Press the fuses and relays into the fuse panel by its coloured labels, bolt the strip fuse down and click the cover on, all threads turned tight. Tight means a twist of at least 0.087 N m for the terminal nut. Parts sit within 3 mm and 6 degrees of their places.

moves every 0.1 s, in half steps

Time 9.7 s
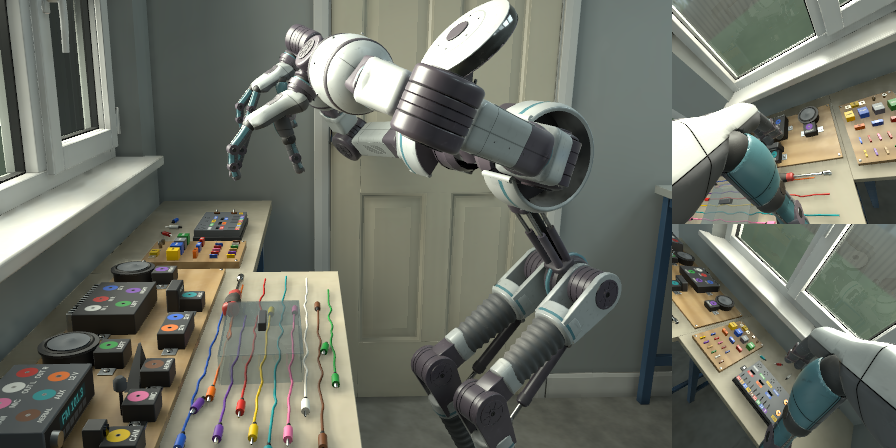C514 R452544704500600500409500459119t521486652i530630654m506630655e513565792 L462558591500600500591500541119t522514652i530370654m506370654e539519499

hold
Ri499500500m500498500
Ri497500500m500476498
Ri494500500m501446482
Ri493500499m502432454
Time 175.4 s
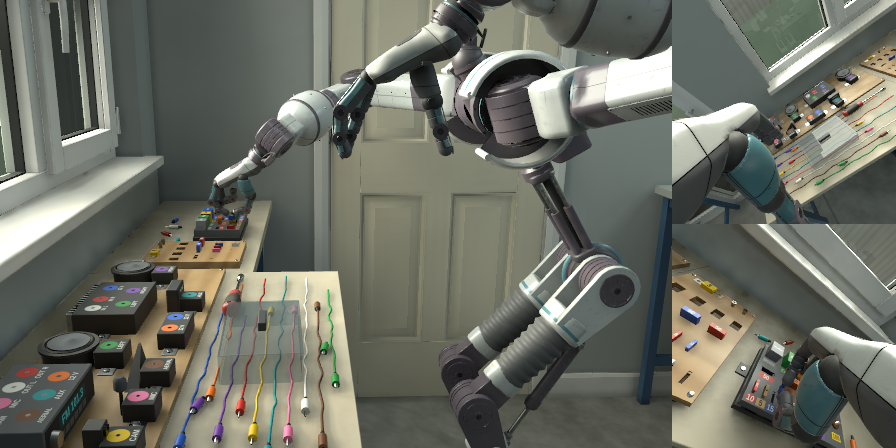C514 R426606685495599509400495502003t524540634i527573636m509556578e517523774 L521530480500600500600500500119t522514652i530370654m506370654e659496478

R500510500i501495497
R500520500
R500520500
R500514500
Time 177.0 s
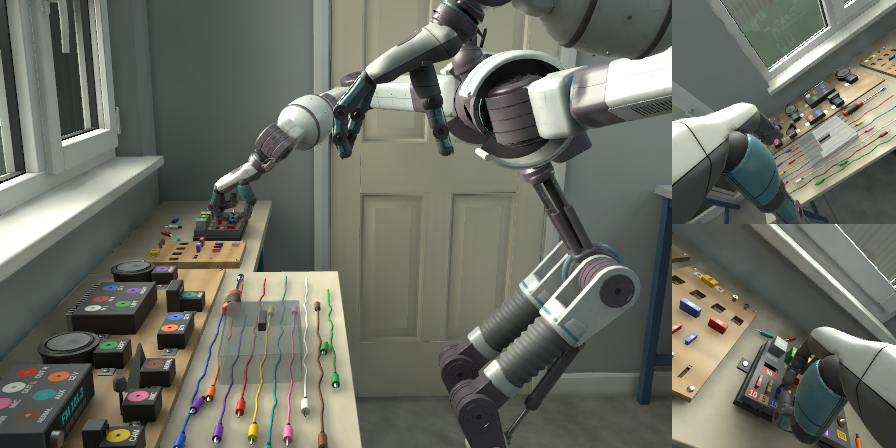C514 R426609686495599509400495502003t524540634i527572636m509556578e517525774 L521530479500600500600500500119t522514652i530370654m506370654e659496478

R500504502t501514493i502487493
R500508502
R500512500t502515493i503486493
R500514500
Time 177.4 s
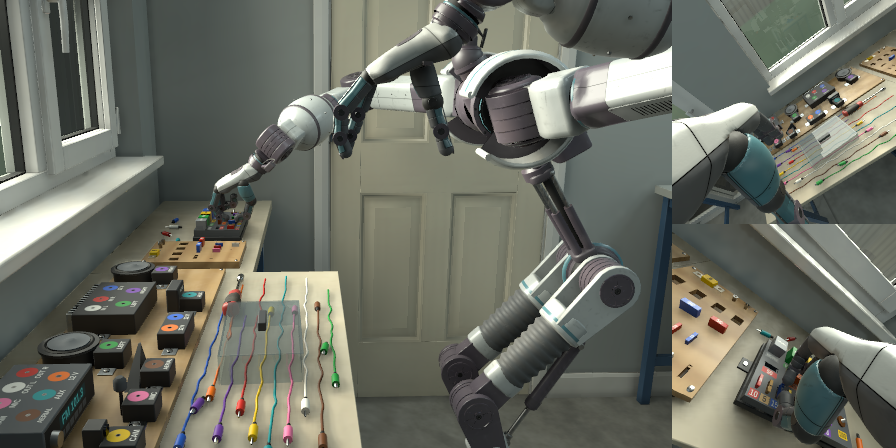C514 R426610686495599509400495503003t524541633i527573636m509556578e517525774 L521530479500600500600500500119t522514652i530370654m506370654e659496478

hold
hold
R500512500508500498500e487496489
R500510500516500499500e477490483
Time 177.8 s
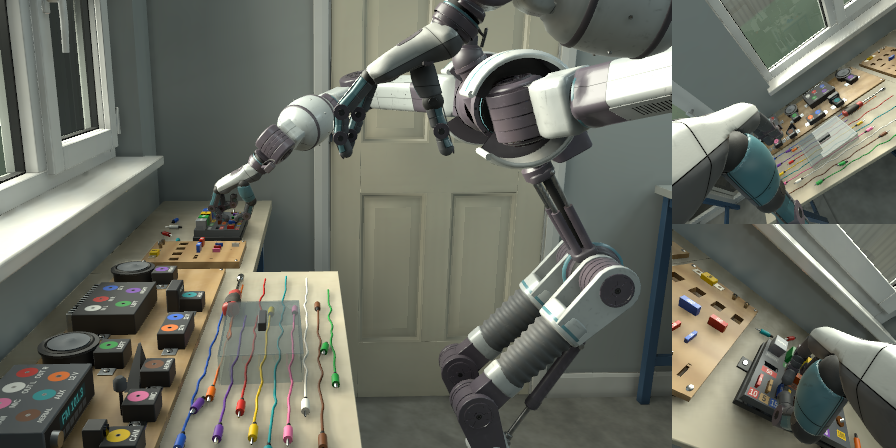C514 R426610686495599512400495503003t525541633i528573636m509556578e516525773 L521530480500600500600500500119t522514652i530370654m506370654e659496478

R500510498520498501500e471492476
R500512498520498501500
R500514502512500499500
R500516504
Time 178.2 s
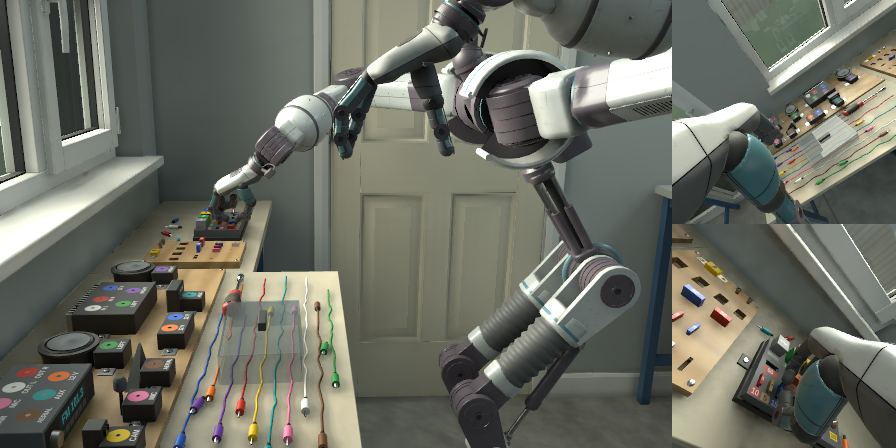C514 R426610686494597522400494502003t525541633i528573636m509556578e512523770 L521530479500600500600500500119t522514652i530370654m506370654e659496478

R500516504
hold
hold
R500510504496500500500
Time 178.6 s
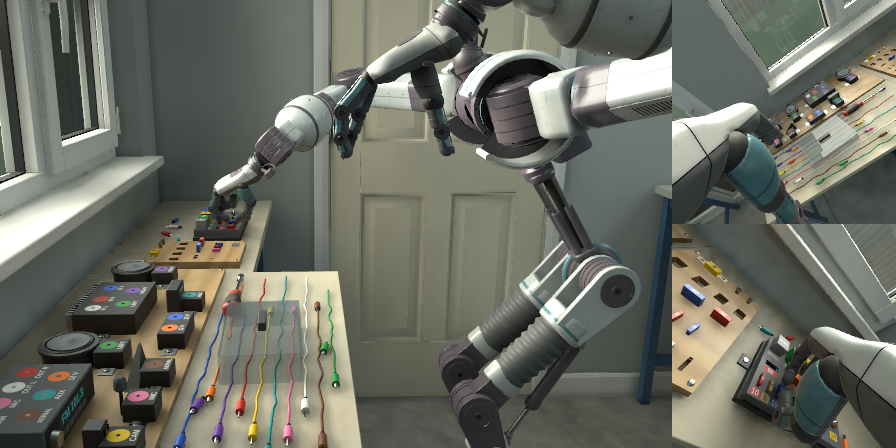C514 R426610686494597521400494502003t525541633i528573636m509556578e512523769 L521530479500600500600500500119t522514652i530370654m506370654e659496478

R500506506490500499500
R500502508484500499500
R500500506480500499500
R500498504486500499500
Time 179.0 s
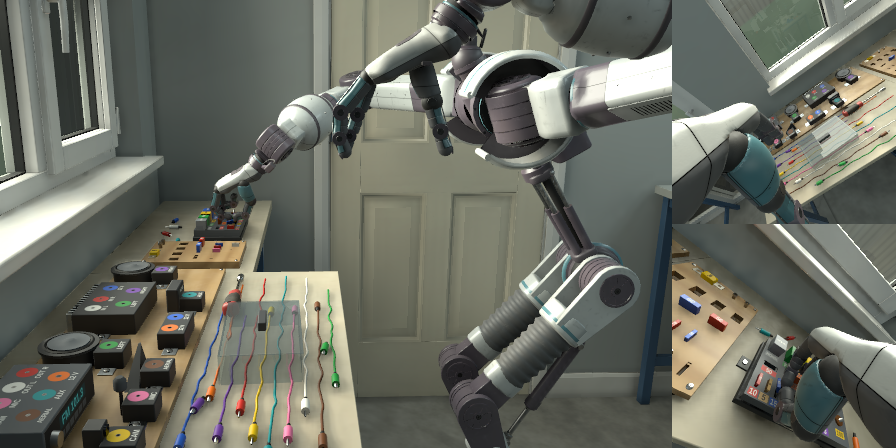C514 R426610687495599510400495503000t525548630i529565632m509556578e517525773 L521530480500600500600500500119t522514652i530370654m506370654e659496478

Rt500511496i501490495
hold
Rt499496503i499502503m500498514
Rt500499502i500500502
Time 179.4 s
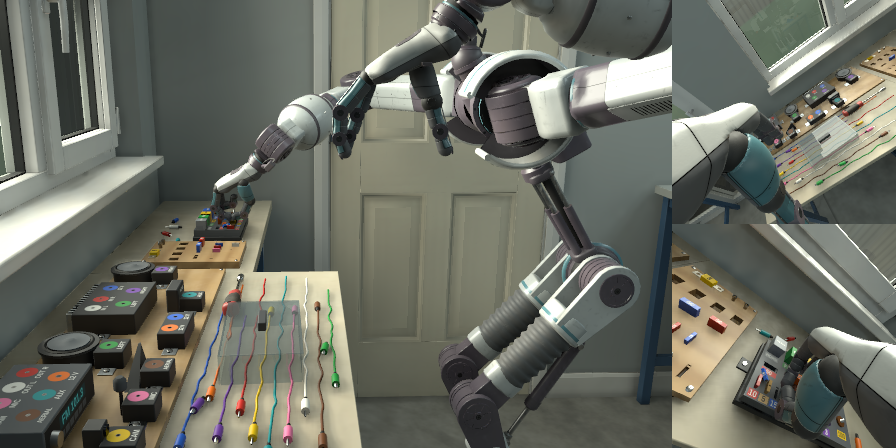C514 R426609686495599509400495503000t525548632i528565634m509554585e517525774 L521530479500600500600500500119t522514652i530370654m506370654e659496478

Rt500502502m500499512
Rt500501501i500502500m500500503
R500490498502498500500t500497501i499507500m500501501
R500474492504496502500t500492500i499510500
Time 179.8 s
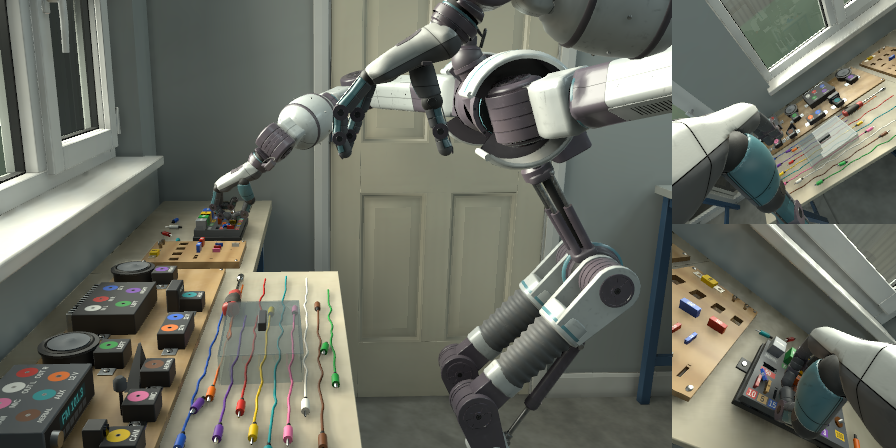C514 R426608686495599510400495501000t524547633i527570635m509554592e517525774 L521530480500600500600500500119t522514652i530370654m506370654e659496478

R501472484514488505500t499489500i498511500
R501484476527476510500t500492500
R502496470537468512500e466484472
R502500468539464512500
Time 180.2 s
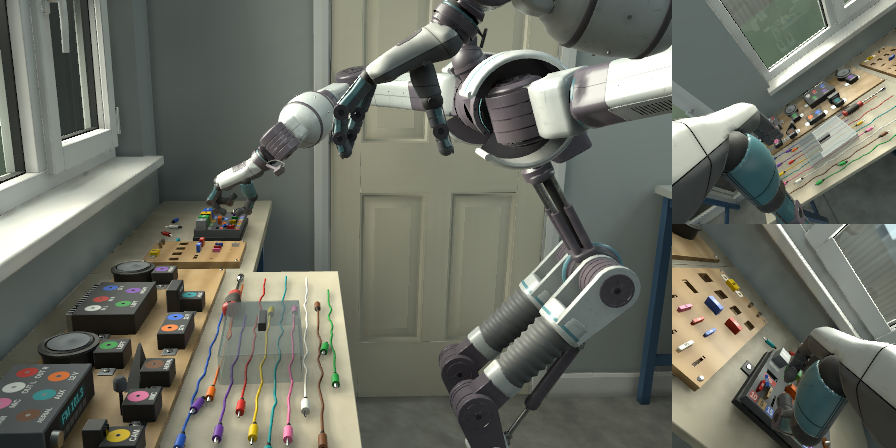C514 R426605682484594528402489481009t524537633i526579635m509555593e513522771 L521530479500600500600500500119t522514652i530370654m506370654e659496478

R504500470541464513500
R506502472541464513500
R506504470539464514500e470492470
R506504470539466514500e472486474
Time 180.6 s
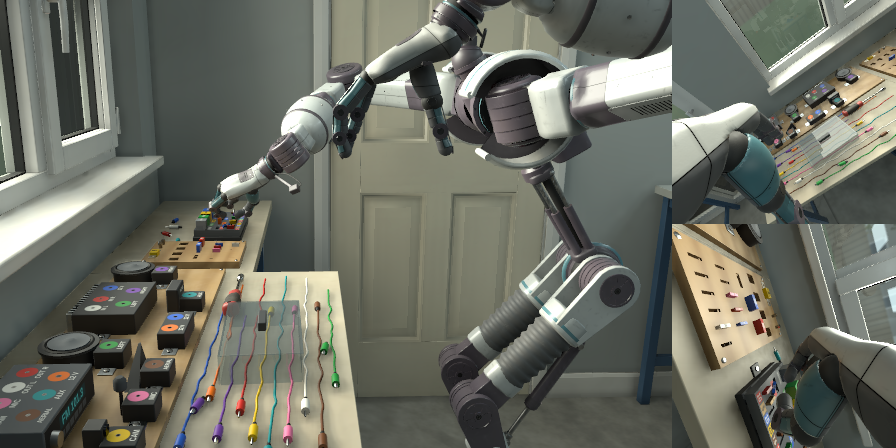C514 R426604676464580548413489452009t524537633i526579635m509555593e507520765 L521530480500600500600500500119t522514652i530370654m506370654e659496478

R504504474535468512500e474486472
R503502478531472510500e481492481
R503502486520482505500e487494485
R502502496508494502500e494498494
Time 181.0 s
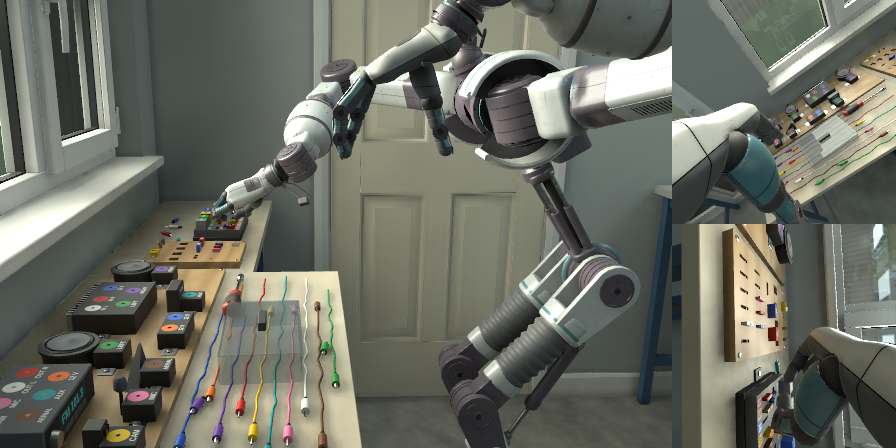C514 R426604673450567555423495437009t524537633i526579635m509555593e502518760 L521530479501600500600499500119t522514652i530370654m506370654e659496478

hold
R500500500500500500500
hold
R496506502
R492512507
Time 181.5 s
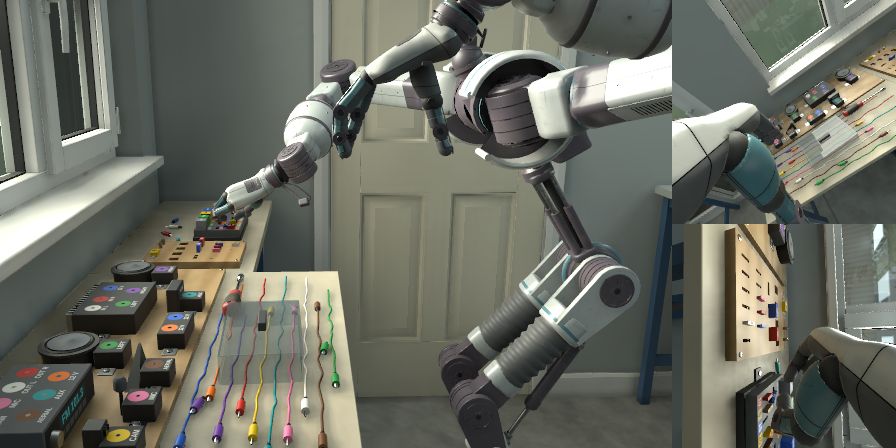C514 R426605673450567555423495437009t524537633i526579635m509555593e502518760 L521530479500600500600500500119t522514652i530370654m506370654e659496478

R489518513
R489520513
R491516511
R494512508
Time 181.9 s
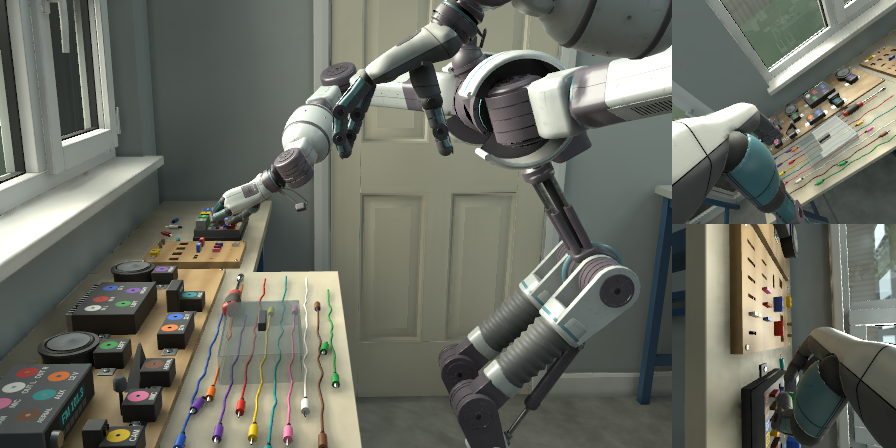C514 R424609676450567555423495437009t524537633i526579635m509555593e503520760 L521530480500600500600500500119t522514652i530370654m506370654e659496478

R496508506
hold
hold
Rt500503500
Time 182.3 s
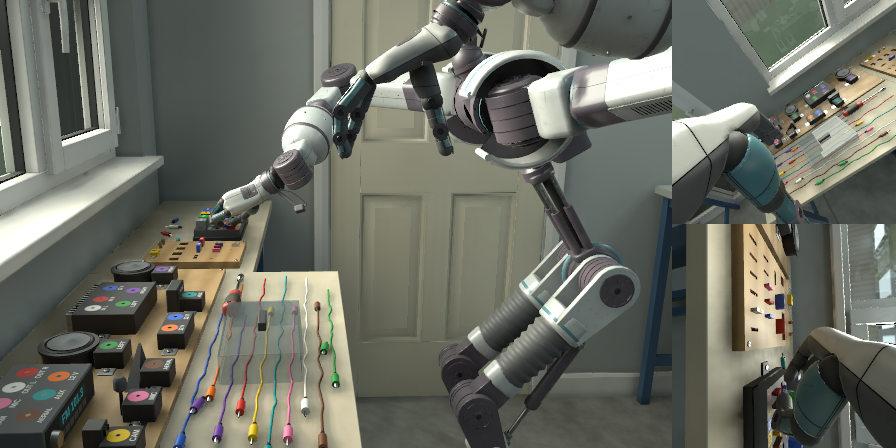C514 R423609676450567555423495437009t524537633i526579635m509555593e503521761 L521530479500600500600500500119t522514652i530370654m506370654e659496478

Rt500506500i501496500
Rt500507500i501495500
Rt500504500i501495500
Rt500503500i500495500
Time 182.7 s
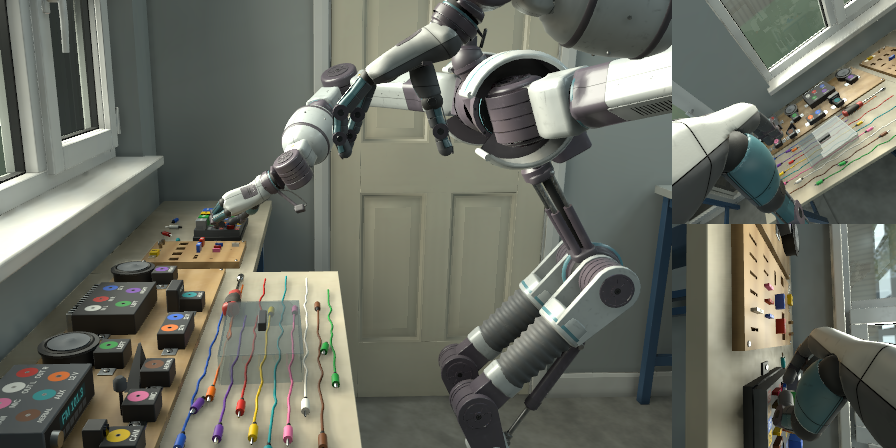C514 R423609676450567555423495437002t524542634i527575636m509555593e503521761 L521530480500600500600500500119t522514652i530370654m506370654e659496478

Rt500499499i500498499
R500500500500500498500t501503497i501495497m500500497
Rt501506495i501493495m500499496
Rt501506497i501494497
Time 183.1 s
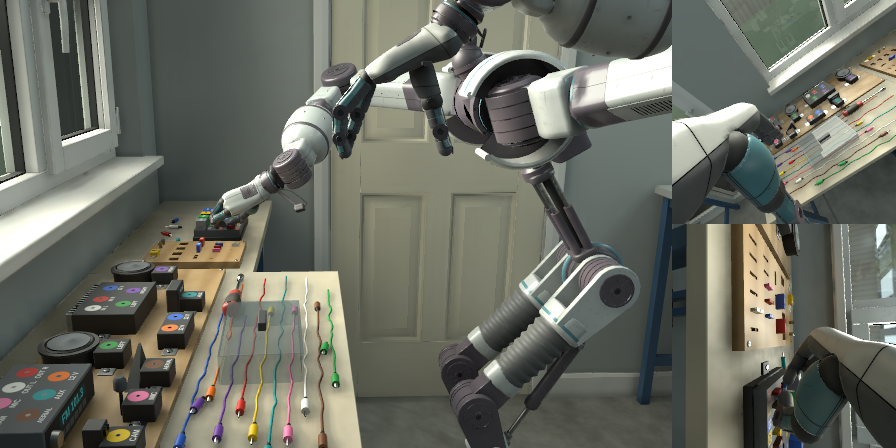C514 R423609676451567555423495437003t524541633i527574635m509554590e503521761 L521530479500600500600500500119t522514652i530370654m506370654e659496478

Rt501504498i501497498m500500496
Rt500503499i500498499m500500496
Rm500500496
Rm500500496
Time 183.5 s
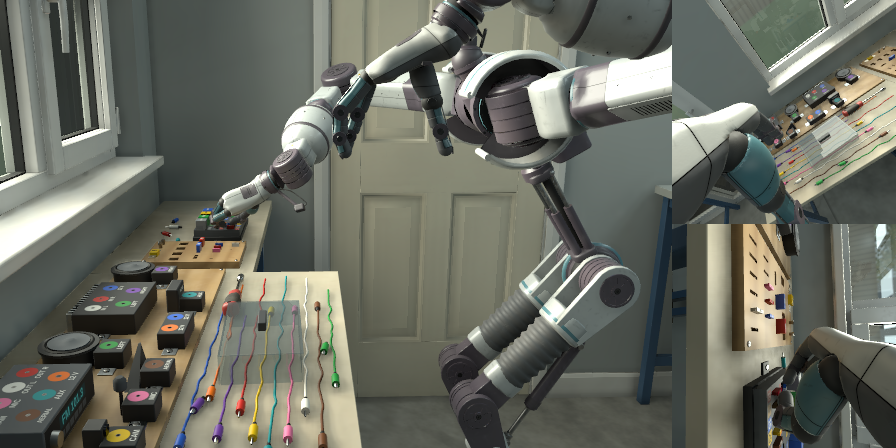C514 R423609676451567555423495437003t524541633i527574635m509554585e503521761 L521530479500600500600500500119t522514652i530370654m506370654e659496478

R500498500t501504499i501497499m500500496
R500492498
R502484498i501496499m500501497
R502476498e504482504
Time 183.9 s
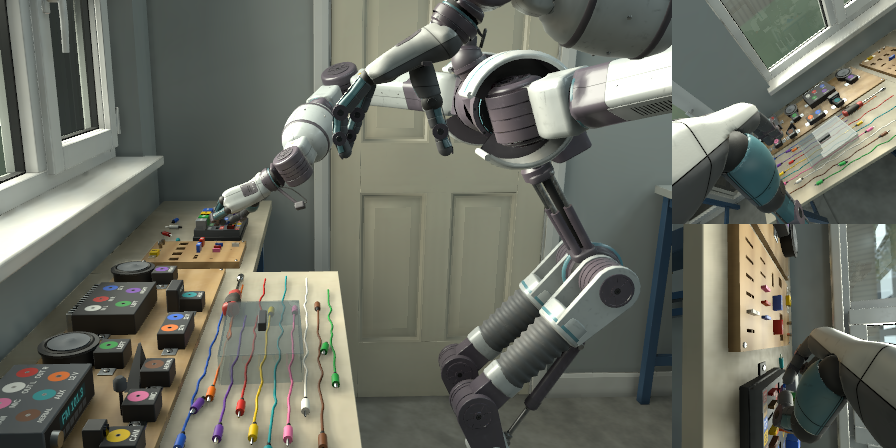C514 R423607676451567555423495437003t524541633i527574636m509555581e503520761 L521530479500600500600500500119t522514652i530370654m506370654e659496478

R502472502492506498500e508480506
R501470510482514495500
R501478516475524490500
R501490520467530488500
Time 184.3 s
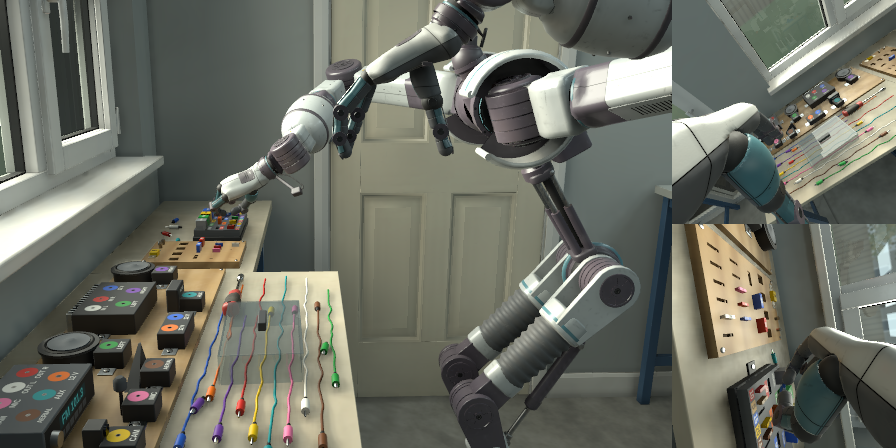C514 R424602678461577550415491448003t524541634i527574636m509555580e506517764 L521530479500600500600500500119t522514652i530370654m506370654e659496478

R499498520463534488500e521506521
R499500520461536488500e519506517
R499498518461536486500
R501500520461534486500
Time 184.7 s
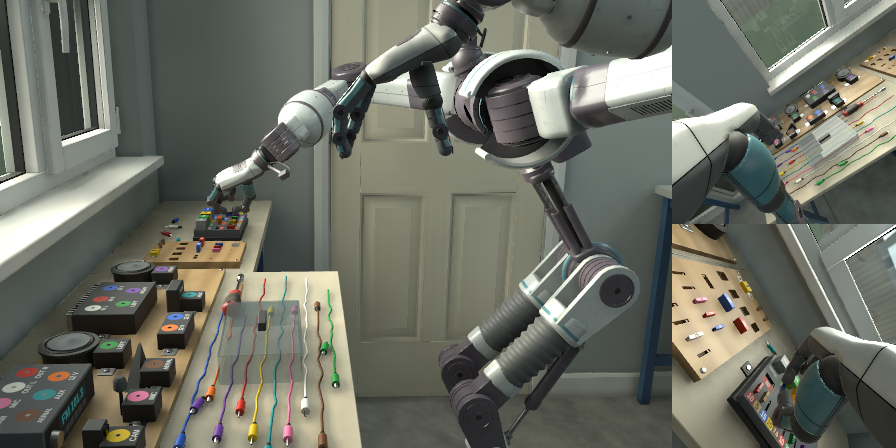C514 R425603681481593533404489475003t524541634i527574636m509555580e511519768 L521530479500600500600500500119t522514652i530370654m506370654e659496478

R501500520461534488500
R501500522463534488500
R501508518469528490500e523508519
R501518514480518493500
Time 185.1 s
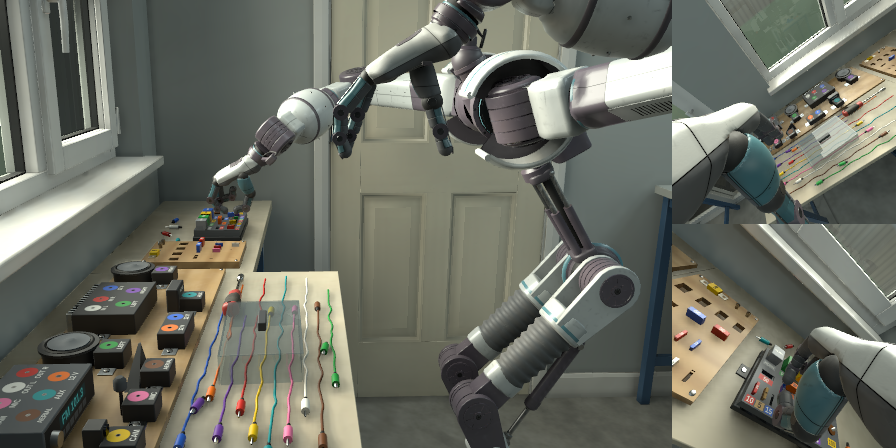C514 R426604685494599511400494500003t524541634i527574636m509555580e516522773 L521530480500600500600500500119t522514652i530370654m506370654e659496478

R502516508492508498500
R500506504498502500500
hold
hold
R500502500498500500500
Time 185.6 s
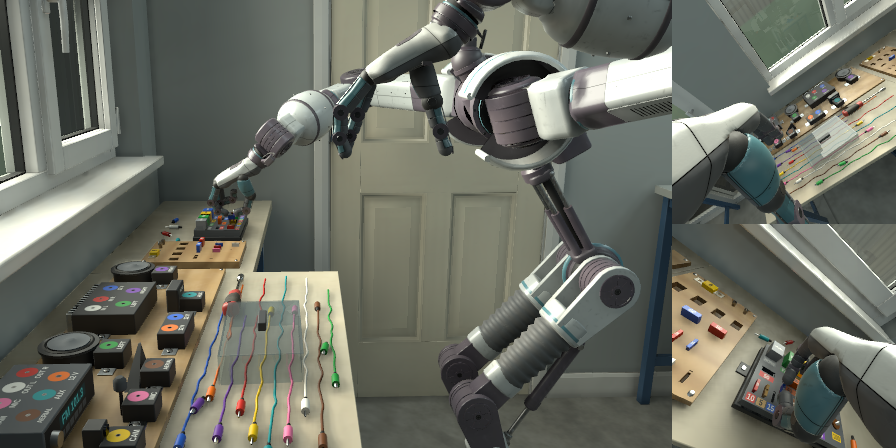C514 R426606685495599509400495502003t524541634i527574636m509555580e517523774 L521530479500600500600500500119t522514652i530370654m506370654e659496478

R500510500494500500500
R500520502490500499500
R500520502
R500516500
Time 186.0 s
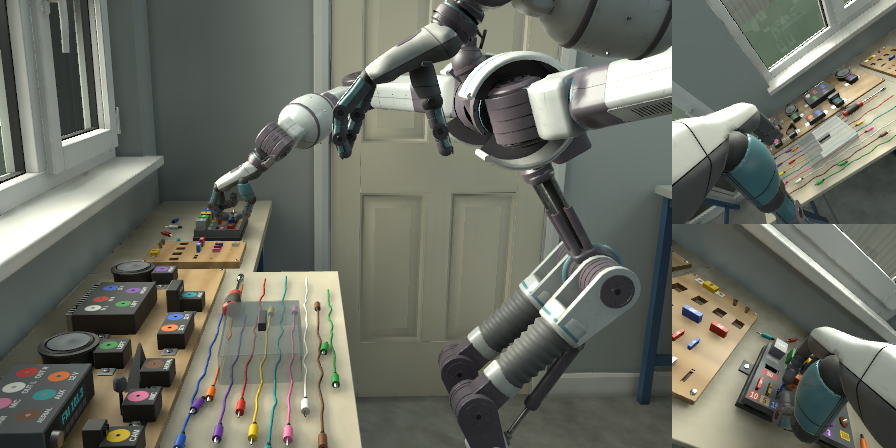C514 R426609685496600504400496502003t524541634i527574636m509555580e519525775 L521530480500600500600500500119t522514652i530370654m506370654e659497478

hold
hold
Rt500504498i500496498m500500499
hold
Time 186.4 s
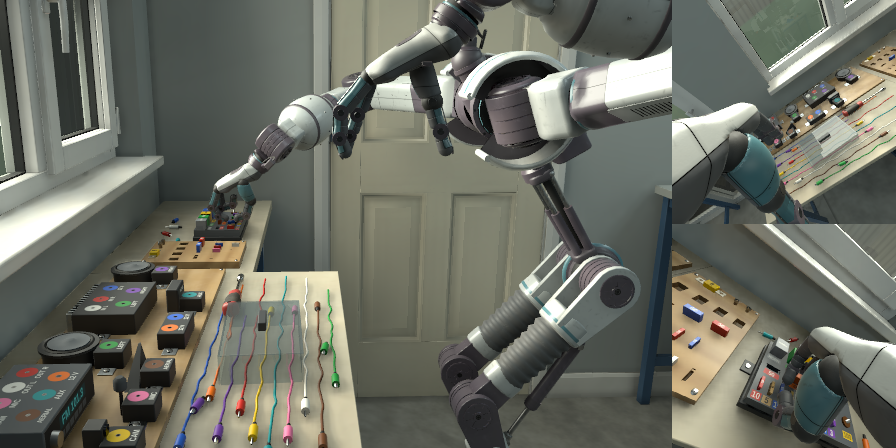C514 R426610685496600504400496502003t524542633i527574636m509555580e518526775 L521530479500600500600500500119t522514652i530370654m506370654e659496478

Rt500505498i501495498
R500506502t500507497i501493496
R500512502t501509497i502491496
R500516502t501510496i502490495
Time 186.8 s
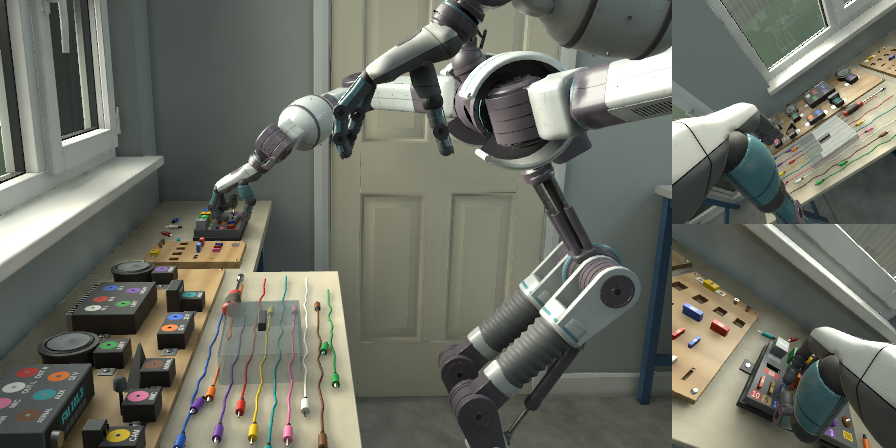C514 R426610685496600504400496502003t524541633i527574635m509555579e519526775 L521530479500600500600500500119t522514652i530370654m506370654e659496478

R500518502t501512495i502489495
R500522504t501513494i502488494
R500526504t501514494i502486494m500501499
R498530506t502515494
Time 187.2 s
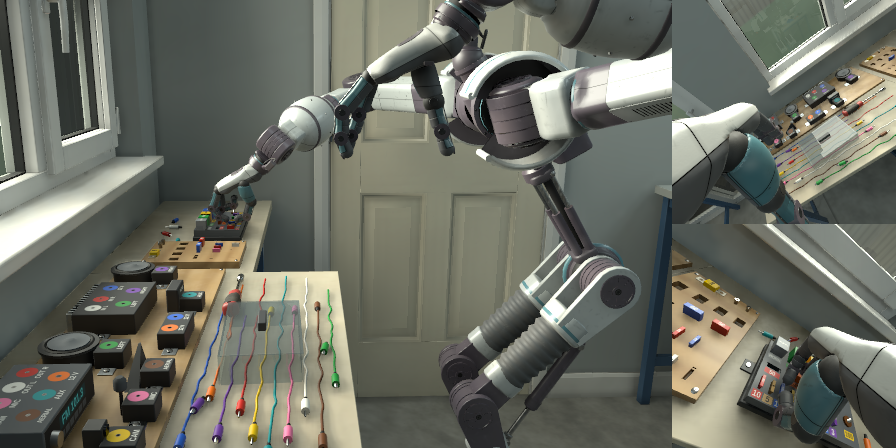C514 R426611685495600504400495502003t524541633i527574635m509556579e519527775 L522530479500600500600500500119t522514652i530370654m506370654e659496478

R500530504
R500528502
R500522500e496498498
R500512498
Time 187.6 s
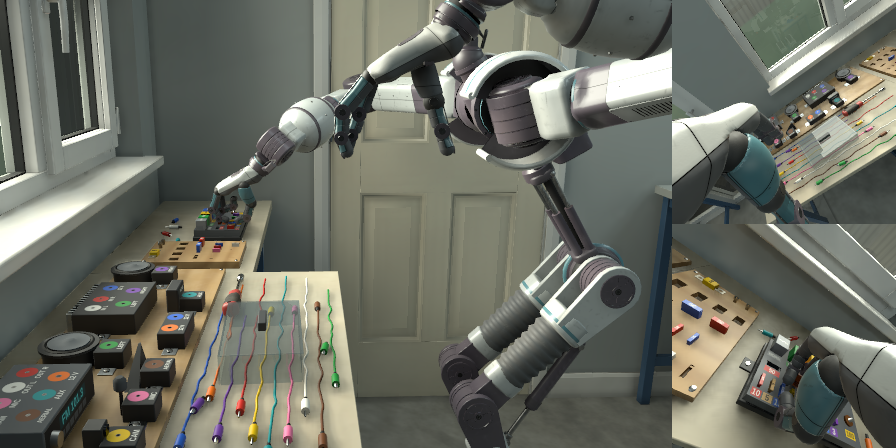C514 R426612686495600504400495502003t522541634i527573634m509556578e519527775 L522530479500600500600500500119t522514652i530370654m506370654e659496478

R500500498
R500498496
hold
hold
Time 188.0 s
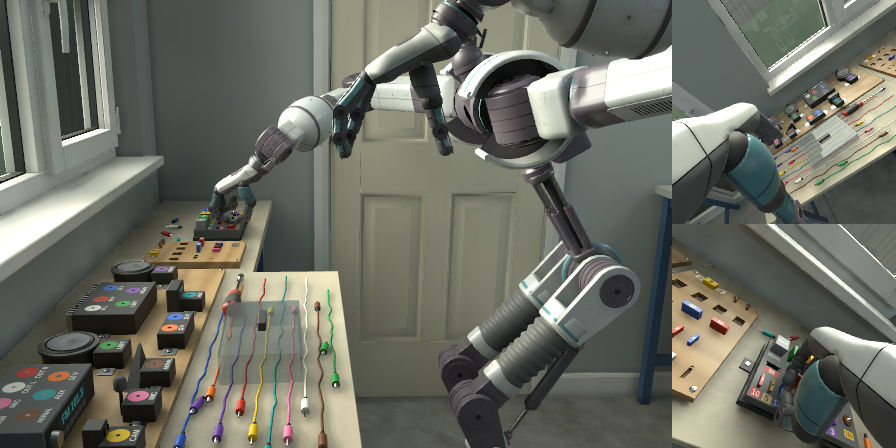C514 R426611686496600504400496502003t523541634i527573636m509556578e519526775 L521530480500600500600500500119t522514652i530370654m506370654e659496478

hold
R498502498t502511494i502490494
R498500498t501504498i501496498
R498496498t500499500i500501500
R500492498
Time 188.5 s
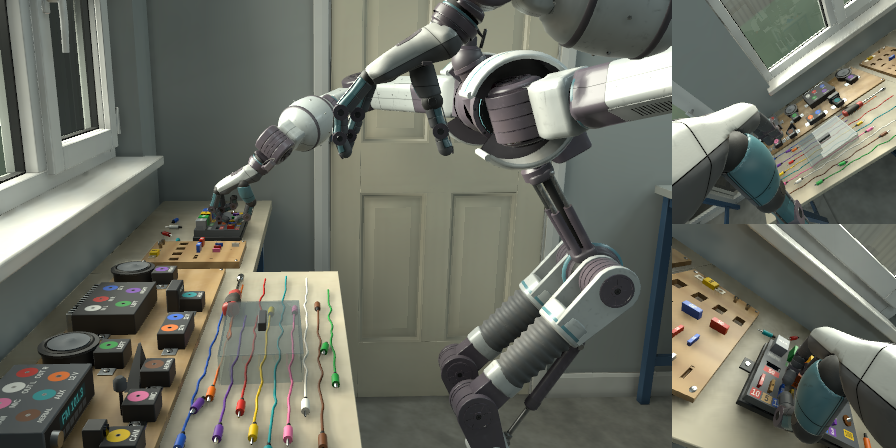C514 R426611686496600504400496502003t523541634i527573636m509556578e519526775 L521530480500600500600500500119t522514652i530370654m506370654e659496478

R500480498t500499500i500502500
R498472496500496500500t500498500
R493470482500480500500t500496500i499505500m500499506
R484470465502458502500t501493499i499508499m500499507e496480496
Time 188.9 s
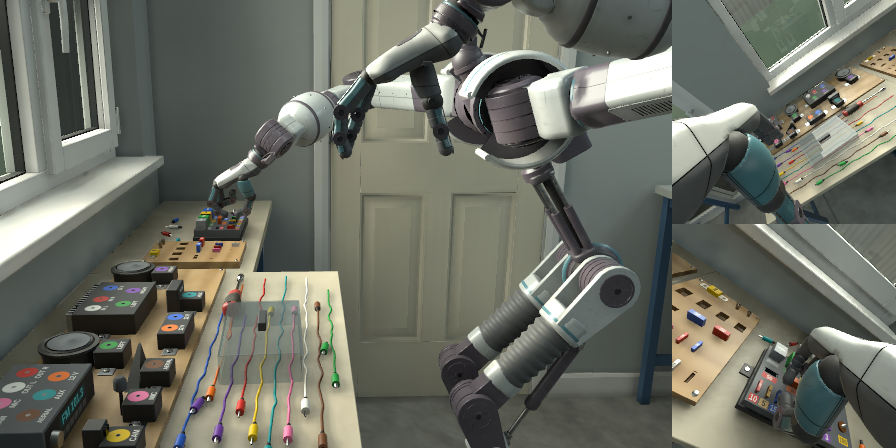C514 R425606684496600504400496496006t523539634i527575636m509556579e519524775 L521530479500600500600500500119t522514652i530370654m506370654e659496478

R477480450504438504500i499508499m500500507e489474491
R474492438504424502500m500500507e475474480
R476502436504422502500t500499500m500500507e468468472
R475494444502434504500m500499506e466462468 Le502496500
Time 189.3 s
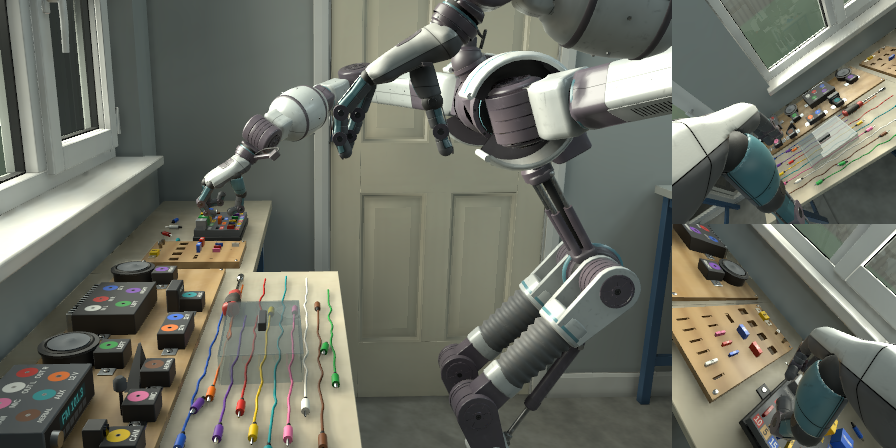C514 R420603672491600504415495447015t524533633i526583635m509555589e514518771 L521530479500600500600500500119t522514652i530370654m506370654e659496478

R481500453500444502500
R485506457502446500500
R479494457502448504500
R481500457502448502500e471540476
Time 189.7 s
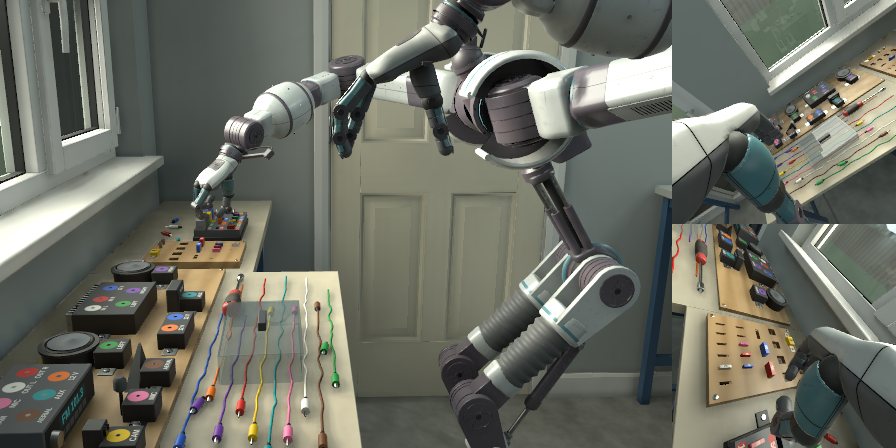C514 R416603662488599502444495418015t524534633i526583635m509554592e507514764 L521530479500600500600500500119t522514652i530370654m506370654e659496478

R483502455502446502500e471576476
R483502455502444502500e470588470
R485504457502446502500e468586462
R486508463502454502500e470572460
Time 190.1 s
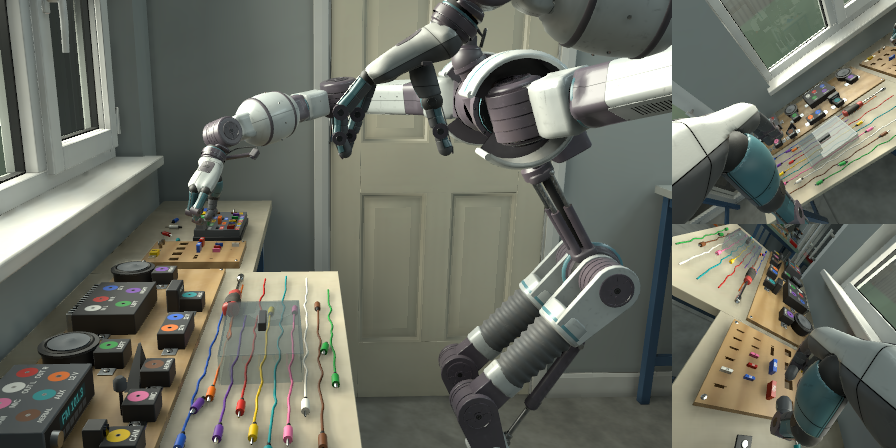C514 R413603652486599498481496402015t524534633i526583635m509554592e500531757 L521530480500600500600500500119t522514652i530370654m506370654e659496478

R490512471502466502500e474542464
R495508484
R498500496500496500500
hold
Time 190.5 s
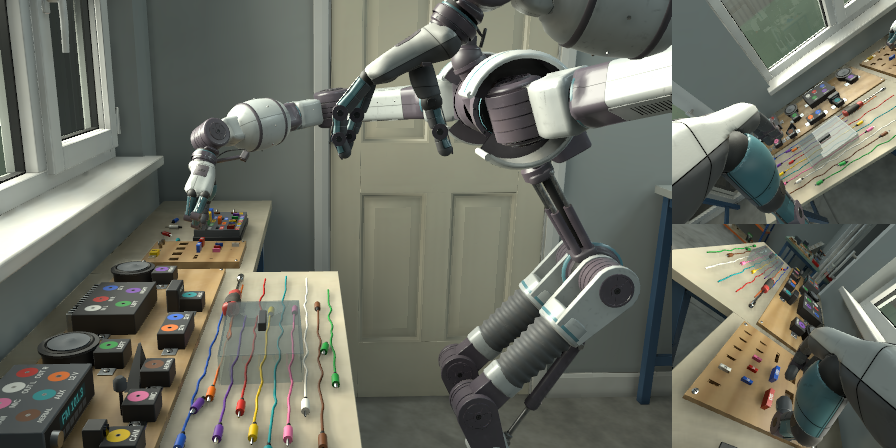C514 R411604648486599497496496400015t524534633i526583635m509554592e497537753 L521530479501600500600499500119t522514652i530370654m506370654e659496478

hold
hold
R500512500
R500524500
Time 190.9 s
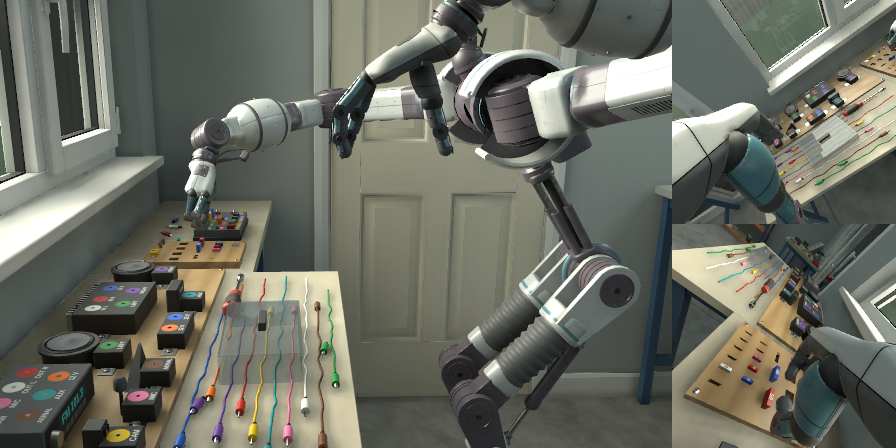C514 R411605648486599497496496400015t524534633i526583635m509554592e497537753 L521530479500600500600500500119t522514652i530370654m506370654e659496478

R500532500
R500530502
R500528502
R500524502502500500500
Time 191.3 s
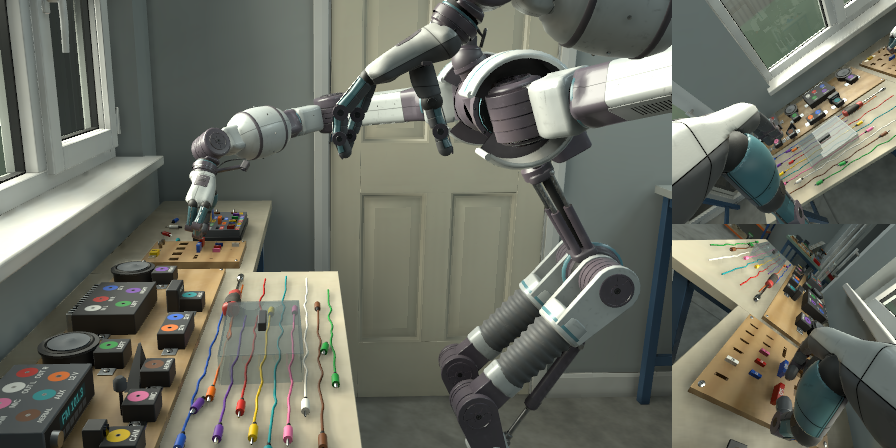C514 R411612648486599497496496400015t524534633i526583635m509554592e497541752 L521530480500600500600500500119t522514652i530370654m506370654e659496478

R498514500
hold
Ri500500501
hold
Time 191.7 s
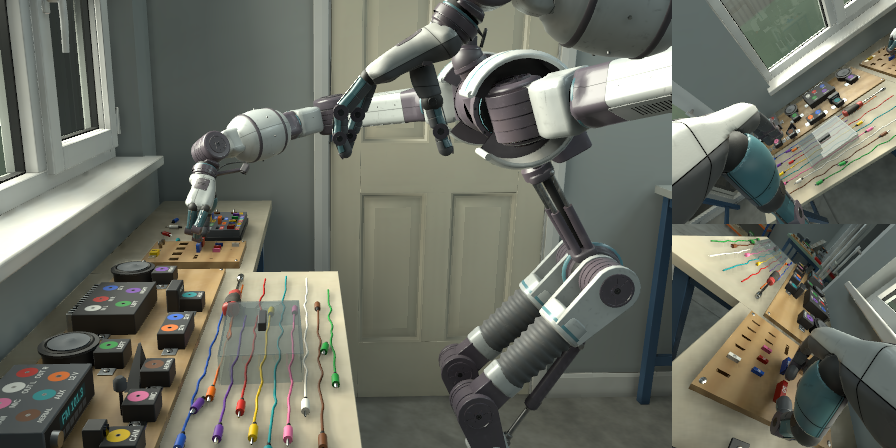C514 R411613648486599497496497400014t524534633i526583635m509554592e496542751 L521530479500600500600500500119t522514652i530370654m506370654e659496478

Rt500502500i500499501
Rt500505500i500496500
Ri500495500
Rt500499500i500495500
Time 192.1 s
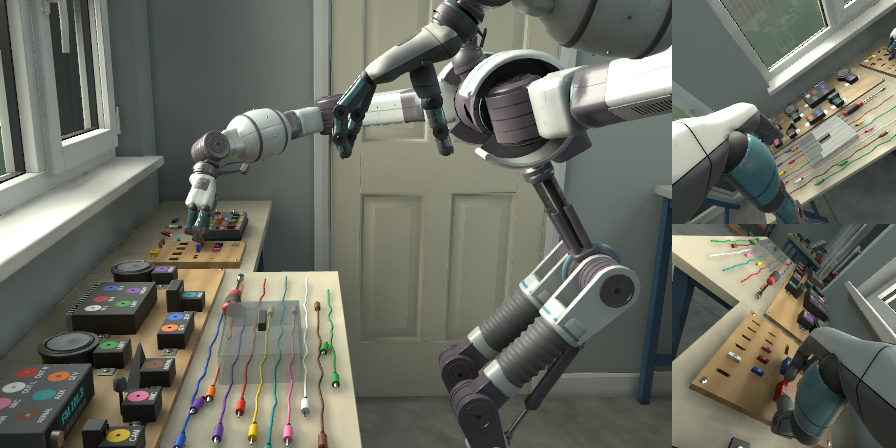C514 R411613648486599497496497400011t524536633i526580635m509554592e497542752 L521530480500600500600500500119t522514652i530370654m506370654e659496478

Rt501499500i500499500
Rt501502499i501497499m500500499
R500502500i500498499m500500497
R500498500t500505499i500497499m500500496
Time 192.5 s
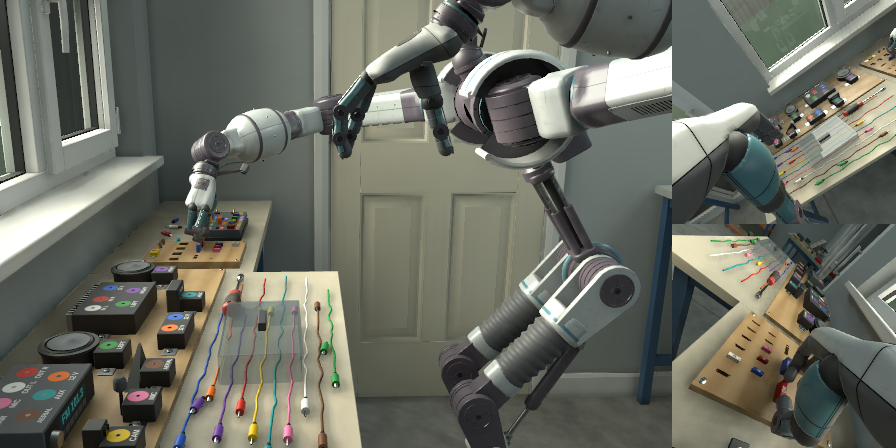C514 R411613648486599497496497400011t524535633i526578635m509555591e496541751 L521530479500600500600500500119t522514652i530370654m506370654e659496478

R500490500
R500478500m500500498e500482504
R500464500t501505498i501496498m500500498
R502454504
